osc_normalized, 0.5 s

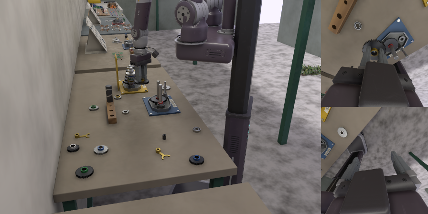R 240 -434 311, 0 0 -100, 0 -100 0, 94. L 326 90 170, 0 1 -100, -43 -90 -1, 24. Base. Camera -217 1331 648, 31 -85 -43, -94 -33 -1

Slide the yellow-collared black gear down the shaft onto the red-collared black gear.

[-0.001, -0.002, -0.001, 0.000, 0.000, 0.000, -1.00, -0.334, -0.385, 0.043, 0.005, 0.000, 0.012, 0.99, 0.000, 0.000, 0.000]
